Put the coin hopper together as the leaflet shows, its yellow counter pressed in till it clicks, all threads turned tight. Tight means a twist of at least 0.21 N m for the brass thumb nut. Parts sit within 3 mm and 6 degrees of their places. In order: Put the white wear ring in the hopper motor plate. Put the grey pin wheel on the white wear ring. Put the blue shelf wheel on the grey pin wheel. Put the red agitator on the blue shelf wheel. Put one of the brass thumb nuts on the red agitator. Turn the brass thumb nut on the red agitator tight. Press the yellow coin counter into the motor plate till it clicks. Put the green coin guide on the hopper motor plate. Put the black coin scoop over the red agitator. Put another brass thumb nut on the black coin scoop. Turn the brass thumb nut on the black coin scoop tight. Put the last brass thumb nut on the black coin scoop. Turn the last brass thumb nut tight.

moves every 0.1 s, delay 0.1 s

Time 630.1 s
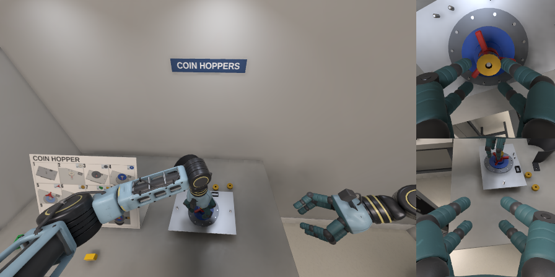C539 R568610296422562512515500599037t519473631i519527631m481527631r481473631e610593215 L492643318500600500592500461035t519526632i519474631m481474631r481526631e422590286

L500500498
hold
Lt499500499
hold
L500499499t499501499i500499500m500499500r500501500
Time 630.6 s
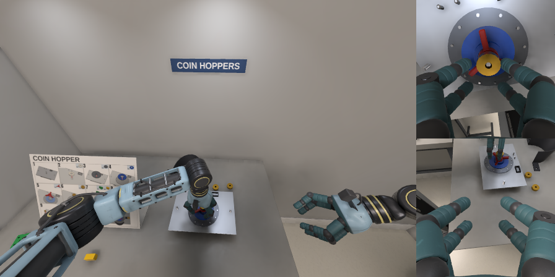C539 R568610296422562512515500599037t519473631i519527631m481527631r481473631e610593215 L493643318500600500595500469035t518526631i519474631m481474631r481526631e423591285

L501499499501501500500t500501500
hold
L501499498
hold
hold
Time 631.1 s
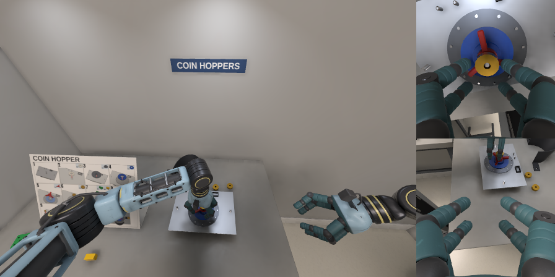C539 R568610296422562512515500599037t519473631i519527631m481527631r481473631e610593215 L493643318500600501595500468037t518527631i519474631m481474631r481526631e423591286

hold
L499500499
L499500499499500500500t500495500i500506500m500505500r500495500
Lt500489500i500511500m500511500r500489500
Lt500491500i500508500m500508500r500492500
Lt500494498i500510497m500509497r500490497
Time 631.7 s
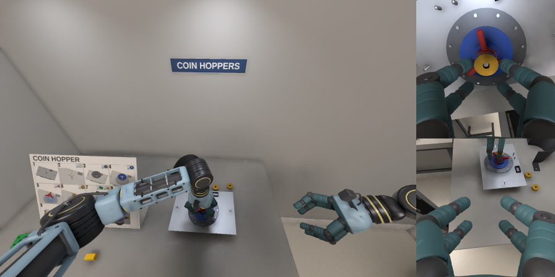C539 R568610296422562512515500599037t519473631i519527631m481527631r481473631e610593215 L493643318500600500595500468029t518523631i519478631m481477631r481523631e424591286

Lt500486494i500523490m500520491r500480491
Lt500477489i500536480m500531482r500469482
L499499499500501500500t500476489i500536479m500528484r500473484
L498499499500507500500t500474488i500538478m500521487r500479487
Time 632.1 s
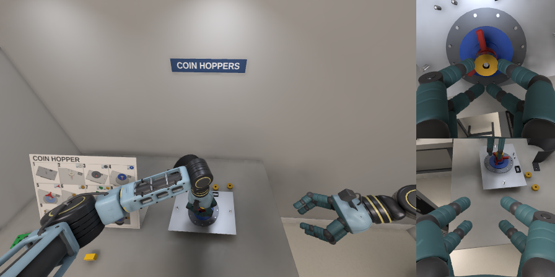C539 R568610296422562512515500599037t519473631i519527631m481527631r481473631e610593215 L493643318500600500595500468024t518520630i519480631m481494625r481506625e424591286

L497499500501514500500e497494503
L496499500501519499500
L496499500500520499500
L497499501500514500500
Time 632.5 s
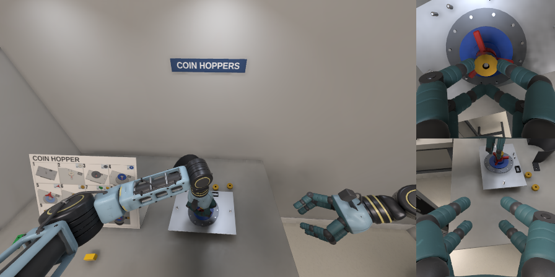C539 R568610296422562512515500599037t519473631i519527631m481527631r481473631e610593215 L493643318500600500590500456022t518519630i519481631m481495625r481505625e423589286

L498499500
hold
hold
hold
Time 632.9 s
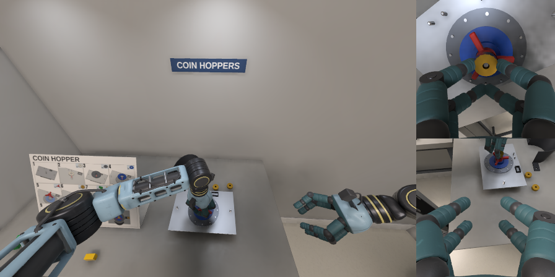C539 R568610296422562512515500599037t519473631i519527631m481527631r481473631e610593215 L492643318499600500584500446021t518519630i519482631m481495625r481505625e422588287

L497499500500508499500
L497499501500516499500
L496499501500522500500
L496499502500523500500
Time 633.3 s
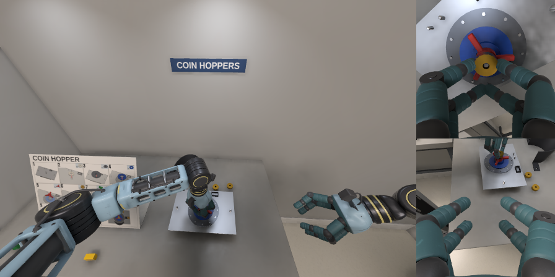C539 R568610296422562512515500599037t519473631i519527631m481527631r481473631e610593215 L492643319500600500578500437021t519519630i519482631m481495625r481505625e422588287

L496499502500524500500
L496499502500524500500
L496499502500524500500
L497499502500523499500e498492503
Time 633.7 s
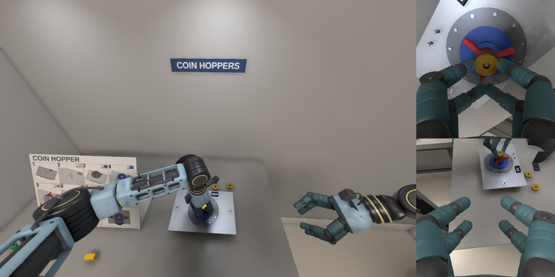C539 R568610296422562512515500599037t519473631i519527631m481527631r481473631e610593215 L491643320500600500558500418022t519519630i519482631m481495625r481505625e421587287

L497499502500517499500
hold
hold
hold
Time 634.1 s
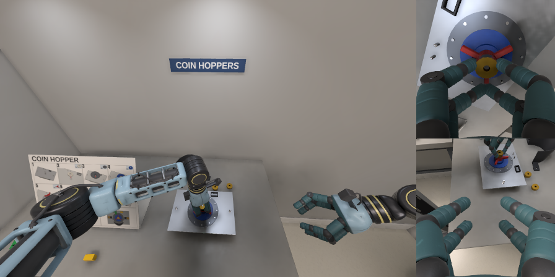C539 R567610296422562512515500599037t519473631i519527631m481527631r481473631e609593214 L490643320500600500543500409020t519519630i519483630m481495625r481505625e420585287

hold
hold
L495499498500508500500
L495499500500516500500
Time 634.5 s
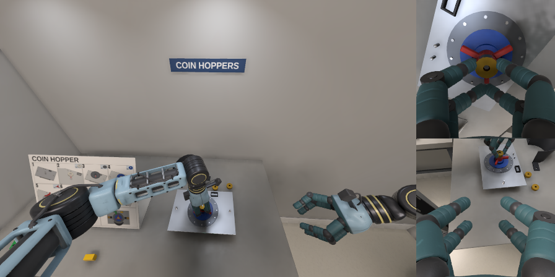C539 R567610296422562512515500599037t519473631i519527631m481527631r481473631e609593214 L490643320500600500542500409020t519519630i519483630m481495625r481505625e420585288

L495499501500521500500
L494499501500523501500
L493499501500524501500
L493499502500524500500
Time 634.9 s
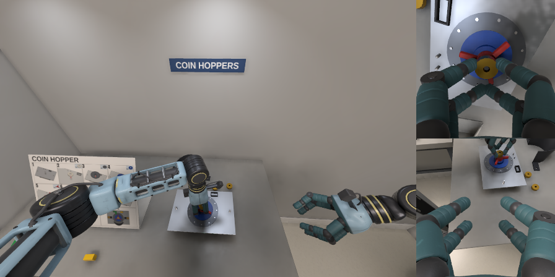C539 R567610296422562512515500599037t519473631i519527631m481527631r481473631e609593214 L490643321500600500519500402020t520519630i519483630m481495625r481505625e420584288

L493500502500524500500
L493500502500523500500
L493500501500517500500
hold
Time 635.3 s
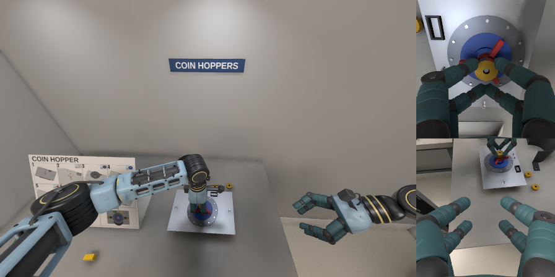C539 R567610296422562512515500599037t519473631i519527631m481527631r481473631e608593215 L491643322501600500493500400016t520517629i519485630m481495625r481505625e420583289

L489499501
L488499501500501501500
hold
hold
L497500499500500499500
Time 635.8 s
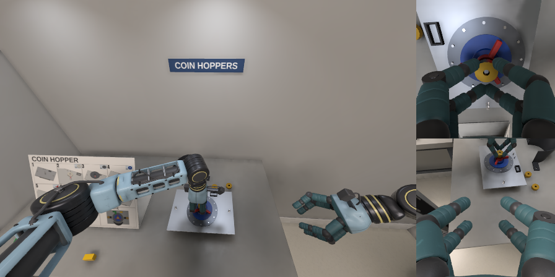C539 R566610296422562512515500599037t519473631i519527631m481527631r481473631e608593215 L490643323501600500487500401014t520516629i519486630m481495625r481505625e419583289

hold
hold
hold
L498499498500500500500
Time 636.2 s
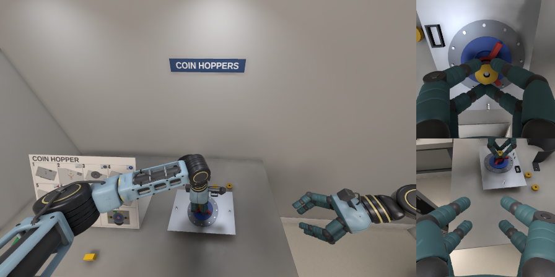C539 R567610296422562512515500599037t519473631i519527631m481527631r481473631e609593215 L492643322502600500487500401009t520513628i519488629m481495625r481505625e421583289

hold
Lt499484492i500529481
L494499499t499485493i500527483m500521486r500479486
Li500522486
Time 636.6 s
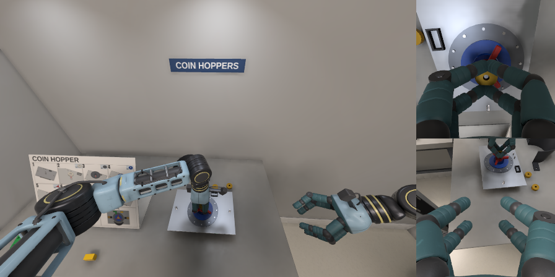C539 R567610296422562512515500599037t519473631i519527631m481527631r481473631e609593215 L493643322502600500487500401000t519506625i519497625m481496625r481503625e422583289

Lt499488494i500521486m500520486r500482487
Lt499496498i500512492m500512492r500490493
Lt500510503i500492501m500493502r500509503
Lt500522505i500476505m500477505r500526506
Lt500524505i500471506m500473506r500530507
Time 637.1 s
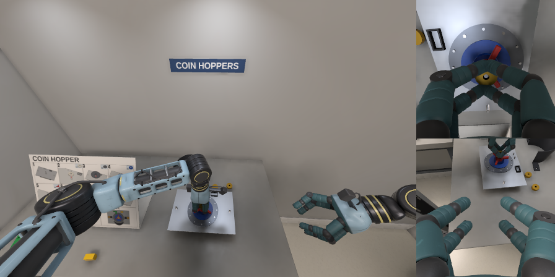C539 R567610296422562512515500599037t519473631i519527631m481527631r481473631e609593215 L493643322503600500487500401000t519507626i519497625m481495625r481503624e422583289

Li500470506m500476505r500529506
Lt500506501i500473505m500490502r500512502
Lt499500500i500491501m500499500r500501500
Lt500498500i500502500m500503500r500496500
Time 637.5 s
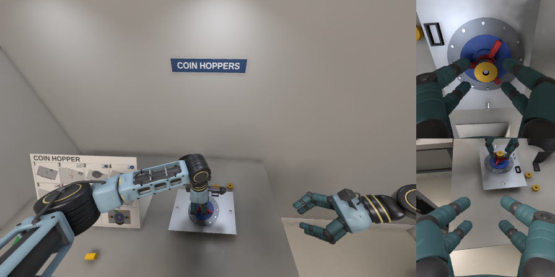C539 R568610296423562512515500599037t519473631i519527631m481527631r481473631e610593215 L493643323502600500487500401044t519530631i519469631m481469631r481532631e423583289

Lt500498500i500507500r500496500
L500499498t500498500m500502500r500497500
Lm500502500r500498500
Lt500499500i500502500
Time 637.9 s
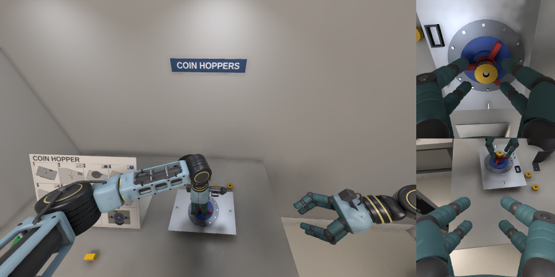C539 R568610296422562512515500599037t519473631i519527631m481527631r481473631e610593215 L493643322502600500487500401040t519528631i519471631m481472631r481528631e423583289

Lt500499500
Li500501500r500499500
Lt500499500i500501500m500501500r500498500
hold
Lm500501500
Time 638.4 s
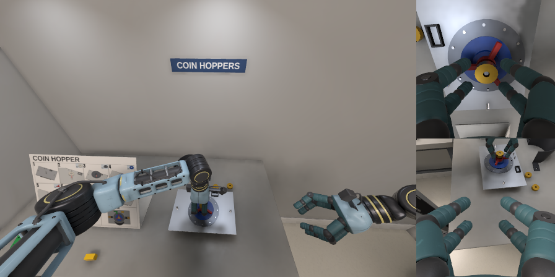C539 R568610296422562512515500599037t519473631i519527631m481527631r481473631e610593215 L493643322502600500487500401036t519526631i519474631m481474631r481526631e423583289

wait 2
L487499501500500503500t500498500i500505499m500505499r500496499
L476498502501500504500t500491498i500516496m500515496r500485496
L477498502t500490500i500507500m500510500r500490500
L485499501t500496501m500504501r500497501
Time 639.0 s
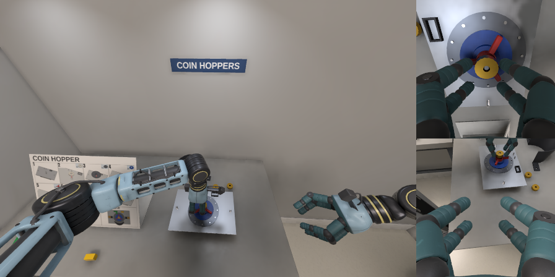C539 R568610296422562512515500599037t519473631i519527631m481527631r481473631e610593215 L490643323500600500487500401029t519523631i519478631m481478630r481522630e421582289

L494499500500500501500t500504501i500496501m500501502r500499502
Lt500495498i500510497m500509497r500492498
L500500499t500484494i500525490m500523490r500477490
Lt500496500i500504500m500500501r500500501
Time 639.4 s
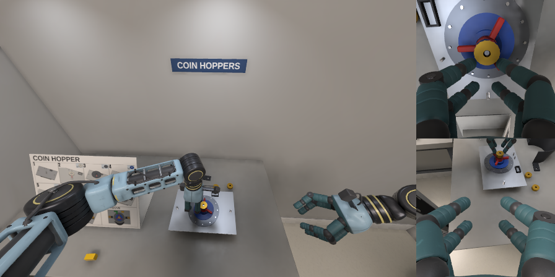C539 R568610296423562512515500599037t519473631i519527631m481527631r481473631e610593215 L487643323498600500487500401023t519520631i519481631m481485631r481515631e420582289

Lt500499500i500501500m500500501r500500501
Lt500491496i500512494m500511495r500489495
Lt500482491i500525486m500524485r500476485
Lt500486494i500520490m500519489r500481489
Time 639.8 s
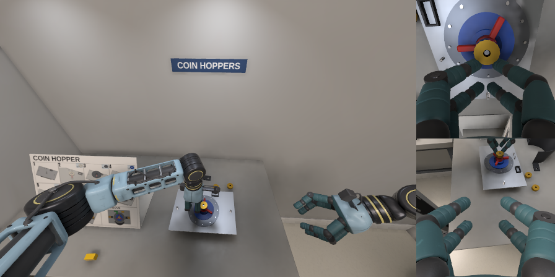C539 R568610296423562512515500599037t519473631i519527631m481527631r481473631e610593215 L487643323498600500487500401011t519515630i519488629m481492629r481508629e420582289

Lt500488496i500516493m500515492r500485492
Lt500497500i500509497m500512495r500488495
L503498497t500500501i500504499m500507497r500493497
Lt500502501i500501500m500505499r500495499
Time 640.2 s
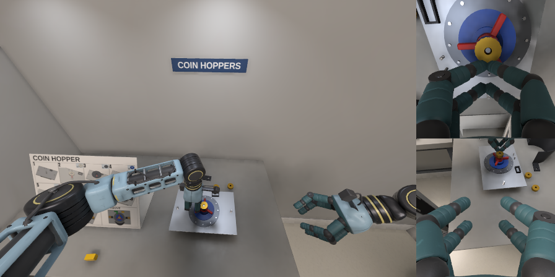C539 R568610296423562512515500599037t519473631i519527631m481527631r481473631e611593214 L486643323498600500487500401000t518508627i519495627m481495628r481506628e420582288

Lt501503502i500500501m500502500r500498500
Lt501504502i500498501m500501500r500499500
Lt501504502i500497501m500500501r500500501
Lt500504501i500496501m500499500r500501500
Lt500504501m500499500r500501500
Li500497501m500499500r500501500
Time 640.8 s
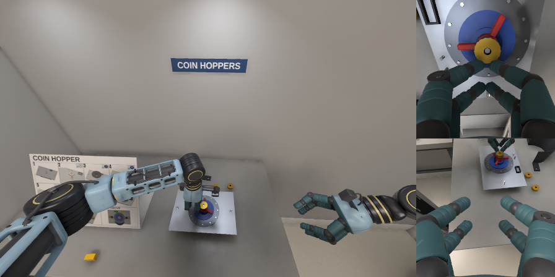C539 R568610296423562512515500599037t519473631i519527631m481527631r481473631e610593214 L486643323498600500487500401004t518511629i519491629m481493630r481508630e420582288

L500499499i500499501
hold
hold
hold
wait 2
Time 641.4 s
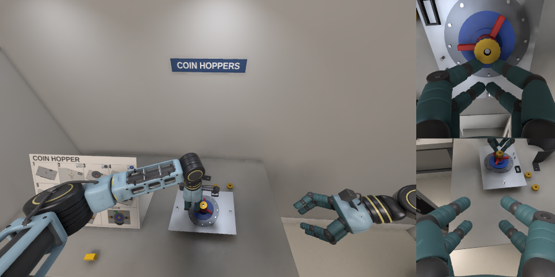C539 R568610296423562512515500599037t519473631i519527631m481527631r481473631e610593215 L486643324498600500487500401009t518514630i519489630m481492630r481508630e419582288

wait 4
Lt500501500i500499500m500499500r500501500
Lt500504500i500496500m500496500r500504500
Lt500506500i500492500m500493500r500507500
Lt500515500i500485500m500484501r500516501
Lt501510501m500485501
Lt501505501i500491501r500511501
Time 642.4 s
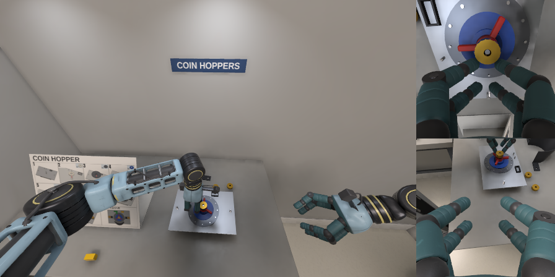C539 R568610296422562512515500599037t519473631i519527631m481527631r481473631e610593215 L486643323498600500487500401023t518521630i519482630m481486630r481515630e419582289

Lm500494500
Lt500499500m500497500r500503500
L500500499
L507500497500500499500
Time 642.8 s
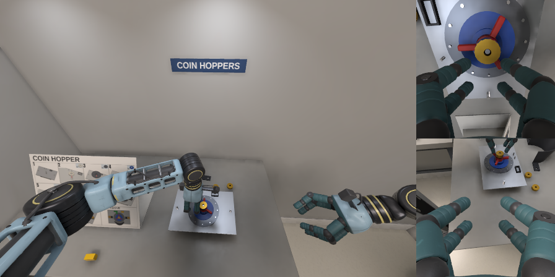C539 R568610296423562512515500599037t519473631i519527631m481527631r481473631e610593215 L486643323498600500487500401037t519526631i519474631m481474631r481525631e419582288

L513500496500500498500
L511500497
L506500498
L502500499500500499500
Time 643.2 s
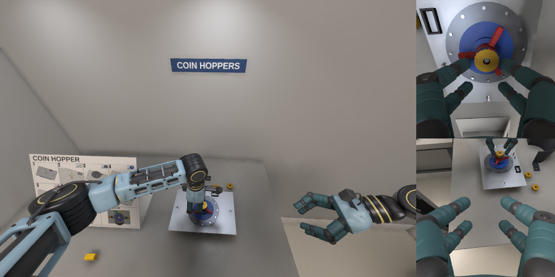C539 R568610296422562512515500599037t519473631i519527631m481527631r481473631e610593215 L489643323499600500487500401037t519526631i519473631m481474631r481526631e421583289

hold
L499499499
hold
hold
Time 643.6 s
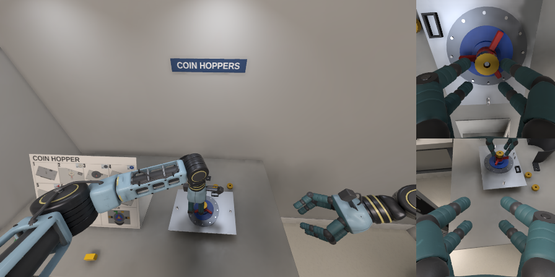C539 R568610296423562512515500599037t519473631i519527631m481527631r481473631e610593215 L490643323500600500487500401037t519526631i519473631m481474631r481526631e422583289

L499500498
Lt500494500i500507500m500505500r500495500
Lt500497500i500505499m500503500r500497500
Lt500489497i500517495m500516496r500484496
Lt500495500i500506500m500504500r500496500
Lt500501501i500499501m500503501r500496501
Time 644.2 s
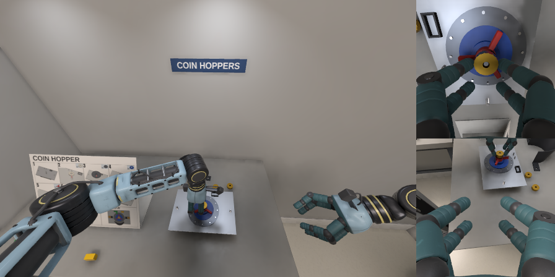C539 R568610296422562512515500599037t519473631i519527631m481527631r481473631e610593215 L490643323500600500487500401026t519522631i519479631m481479630r481521630e421583289

Lm500501502r500499502
Lt500496499i500507498m500504499r500496499
Lt500485494i500523491m500519492r500481492
Lt500475489i500536481m500531482r500469482
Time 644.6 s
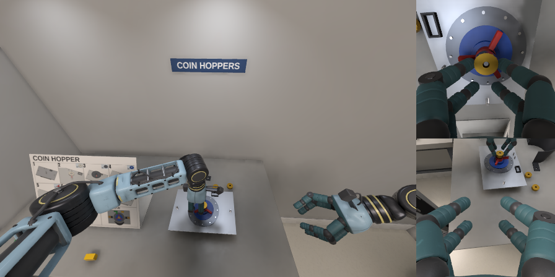C539 R568610296422562512515500599037t519473631i519527631m481527631r481473631e610593215 L490643323500600500487500401025t519521631i519480631m481485630r481515630e421583289

Lt500473487i500538477m500531480r500469480
Lm500523485r500477485
Li500538477
L499499499
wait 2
L499499500500506500500
L499499501500512500500
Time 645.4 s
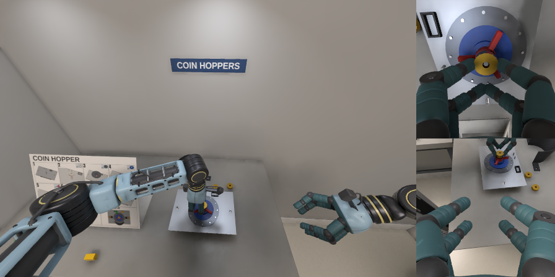C539 R568610296422562512515500599037t519473631i519527631m481527631r481473631e610593215 L490643323500600500488500401022t519519630i519482631m481495626r481505626e421583289

L500499501500516500500
L500499502500517500500
L500499501500513500500
hold
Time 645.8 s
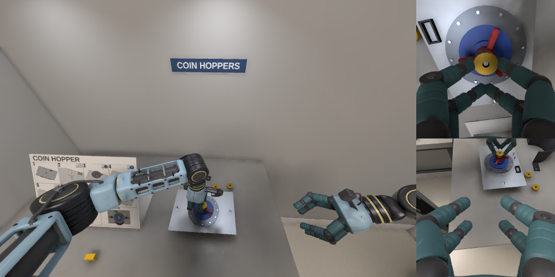C539 R568610296423562512515500599037t519473631i519527631m481527631r481473631e610593215 L490643323500600500473500404022t520520630i519481631m481495626r481505626e422582289

hold
hold
hold
hold
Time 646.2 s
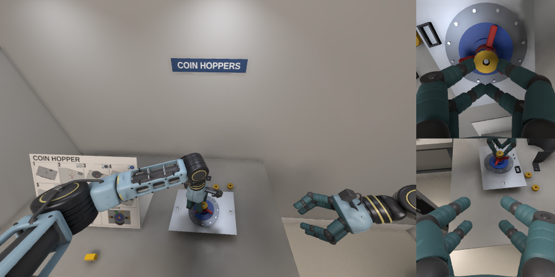C539 R568610296423562512515500599037t519473631i519527631m481527631r481473631e610593214 L490643324499600500467500406020t518519630i519482631m481495626r481505626e422582289

L500499499500500500500
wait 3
L500499499
hold
Lm500522485r500478485
Lm500521485r500479485
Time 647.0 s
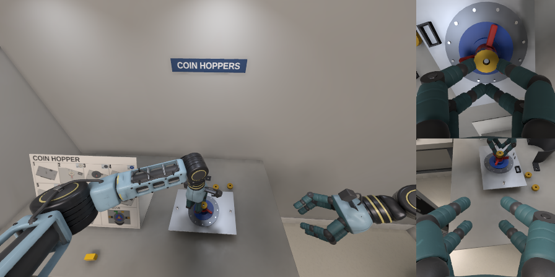C539 R568610296423562512515500599037t519473631i519527631m481527631r481473631e610593215 L489643324499600500467500406020t518519630i519483631m481495626r481505626e422582289

Lt500482493i500528486m500515490r500486490
Lt500495499i500508498m500503498r500498498
Lt500501500i500499500m500496500r500504500
Lt500503500i500497500m500493501r500506501
Lt500505500i500495500m500490501r500509501
Lt500507500i500493499m500485503r500515503
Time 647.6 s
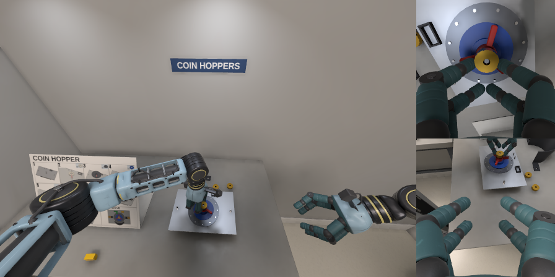C539 R568610296422562512515500599037t519473631i519527631m481527631r481473631e610593215 L490643324499600500467500406026t518522630i519480631m481491626r481509626e422582289

Lt500507501i500494500m500486504r500515504
Lt500502500m500489503
Lt500499500i500499500m500493502r500507502
Lt500498500m500496501
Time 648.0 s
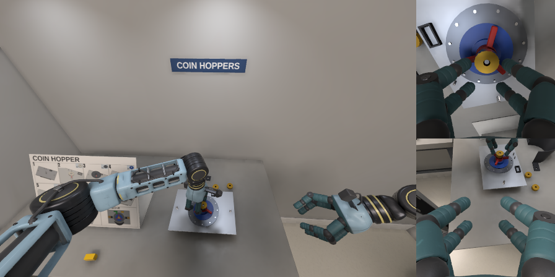C539 R568610296422562512515500599037t519473631i519527631m481527631r481473631e610593215 L490643324499600500467500406038t518528631i519474631m481476630r481524630e422582289

L499500499m500498501
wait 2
L499500498500498500500
L500499496500488499500
L501499494500479499500
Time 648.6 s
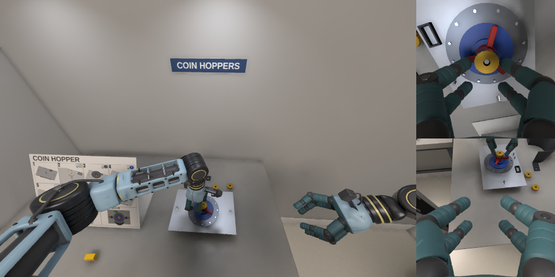C539 R568610296422562512515500599037t519473631i519527631m481527631r481473631e610593215 L490643324499600500467500405036t518526631i519474631m481473631r481526631e422582289

L501499495500481499500
L500500497500489500500
hold
hold
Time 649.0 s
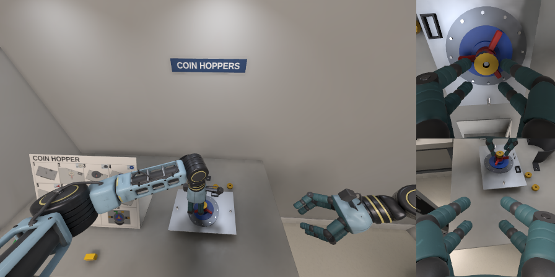C539 R568610296422562512515500599037t519473631i519527631m481527631r481473631e610593215 L490643323500600500486500401036t518526631i519474631m481473631r481526631e421583289

L499499499
hold
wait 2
Lt500489500i500511500m500512500r500489500
hold
